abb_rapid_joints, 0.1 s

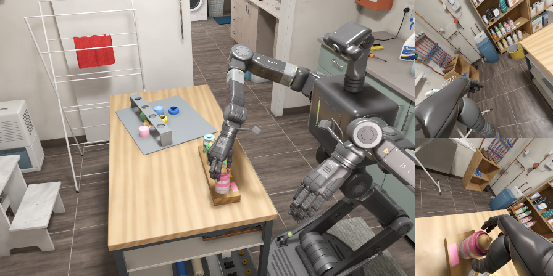R joints 112 29 -117 109 -109 40 -130, 474 -16 123, 0 0 -100, 74 67 0, 71, tips 14 4 124, 24 90 126, 6 90 125, -10 40 66, -21 39 60. L joints 96 88 -53 126 84 -98 48, 350 397 317, 0 0 -100, -97 -25 0, 96, tips 15 12 123, 21 -106 124, 4 -106 125, -13 -107 122, -28 -104 102. Torso joints 276. Base. Camera 738 960 950, -17 -81 -55, -98 22 -2
T_ROB_R: MoveAbsJ [112.3,28.8,-116.6,108.8,-108.5,40.2,-130.2], vmax, fine, tool0;
T_ROB_R: g_MoveTo 70.9;
T_ROB_R: Set_thumb [14.4,3.7,124.0];
T_ROB_R: Set_index [23.7,89.6,125.6];
T_ROB_R: Set_middle [6.1,89.6,125.1];
T_ROB_R: Set_ring [-9.7,40.3,66.0];
T_ROB_R: Set_little [-21.0,39.4,59.8];
T_ROB_L: MoveAbsJ [96.0,88.4,-53.2,125.5,84.5,-98.3,47.6], vmax, fine, tool0;
T_ROB_L: g_MoveTo 96.0;
T_ROB_L: Set_thumb [15.1,12.0,123.1];
T_ROB_L: Set_index [21.1,-105.7,124.2];
T_ROB_L: Set_middle [4.0,-106.2,125.3];
T_ROB_L: Set_ring [-12.5,-106.9,121.5];
T_ROB_L: Set_little [-28.1,-104.4,102.2];
Set_torso [275.9];
Set_base [0.0,0.0,0.0];

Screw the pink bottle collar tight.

T_ROB_R: MoveAbsJ [112.2,28.8,-116.6,108.6,-108.5,40.2,-130.3], vmax, fine, tool0;
T_ROB_R: g_MoveTo 70.5;
T_ROB_R: Set_thumb [14.6,3.1,124.1];
T_ROB_R: Set_index [23.7,89.4,125.6];
T_ROB_R: Set_middle [5.8,89.3,125.0];
T_ROB_R: Set_ring [-9.8,40.4,66.1];
T_ROB_R: Set_little [-20.8,39.4,59.8];
T_ROB_L: MoveAbsJ [96.0,88.3,-53.2,125.6,84.4,-98.4,47.8], vmax, fine, tool0;
Set_base [0.0,0.1,0.0];
